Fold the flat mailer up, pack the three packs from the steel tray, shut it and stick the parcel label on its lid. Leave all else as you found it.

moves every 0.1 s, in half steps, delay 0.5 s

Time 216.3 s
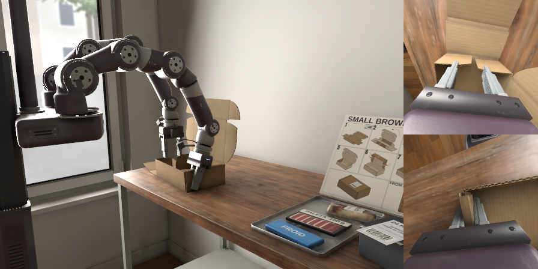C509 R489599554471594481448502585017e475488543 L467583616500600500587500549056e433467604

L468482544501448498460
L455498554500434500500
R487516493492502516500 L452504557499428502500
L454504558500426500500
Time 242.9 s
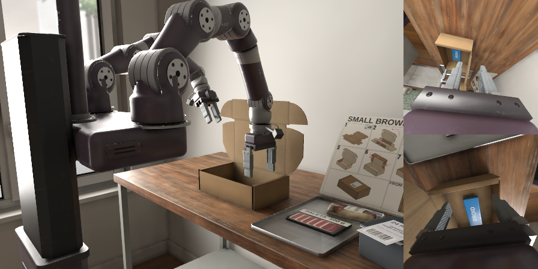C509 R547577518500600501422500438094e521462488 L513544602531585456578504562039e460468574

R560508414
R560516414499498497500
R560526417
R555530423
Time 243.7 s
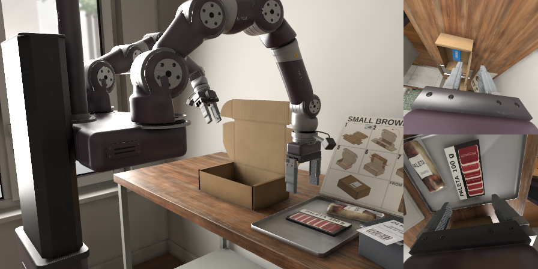C509 R572579483500600500422500437094e537462467 L513544602531585456578503562039e460468574

R498498499
hold
R499504497501498498500
R498538499506498492500
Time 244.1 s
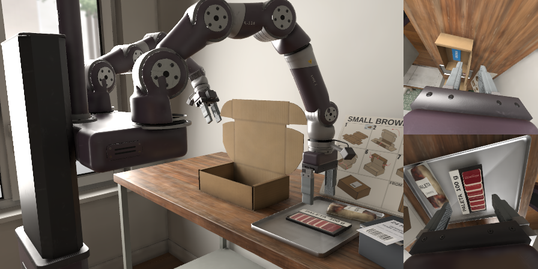C509 R578583475500600500422500437094e543467460 L513544601531585456578504562039e460468574

R496570498514500487500
R496572495512500486500
R498552495507500490500
R500532500
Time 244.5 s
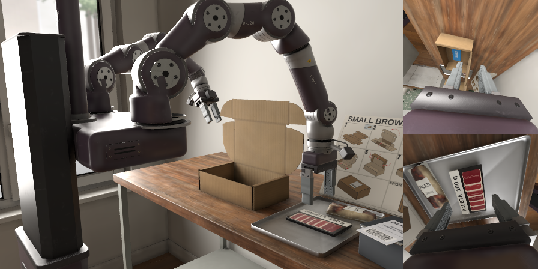C509 R579583475501600500423501437094e543467460 L513544602531585456578504562039e460468574

R503518504
R503508506498500504500
R504504505494500508500
R504504502490500510500
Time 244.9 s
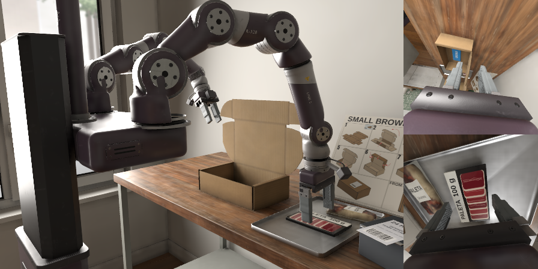C509 R578595474508599507423511437094e545474460 L513544602531585456578504562039e460468574

R501506498489500512500
R499504497493500510500
hold
hold
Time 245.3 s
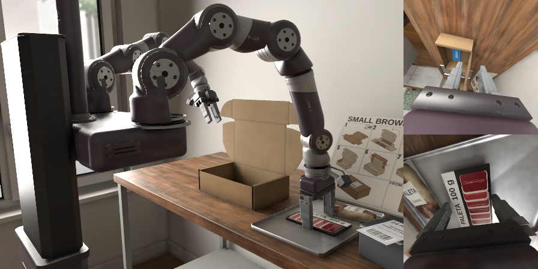C509 R579599475507600507423510437094e546479460 L513544602531585456578503562039e460468574

hold
hold
hold
R497498501
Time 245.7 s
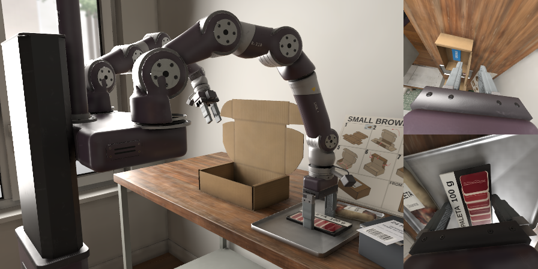C509 R580600475500600500423500437094e547482462 L513544602531585456578504562039e460468574

hold
hold
hold
R498498499498500499497
R497498496
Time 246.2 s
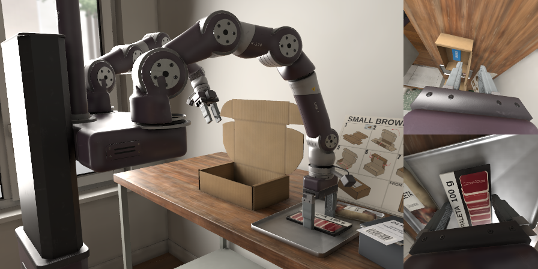C509 R580600476500600500423500436094e547482462 L513544602531585456578504562039e460468574

R496498498500500500497
R498500499500500500497
hold
R498500499500500500497
hold
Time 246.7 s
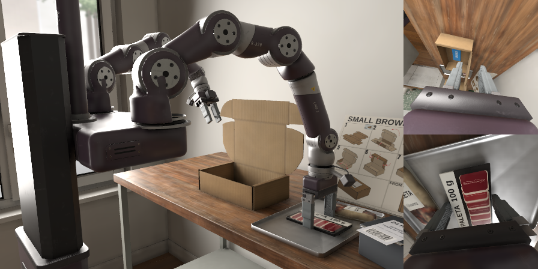C509 R579600476500600500423500436092e547482462 L513544602531585456578504562039e460468574

hold
hold
R498496499
R498474499
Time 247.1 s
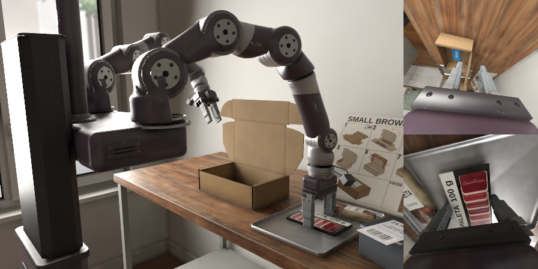C509 R579600476500600500423500436090e547482463 L513544601531585456578503562039e460468574

R497448501
R489430512
R477422526
R467414541500502500500
R458412553
R453426563
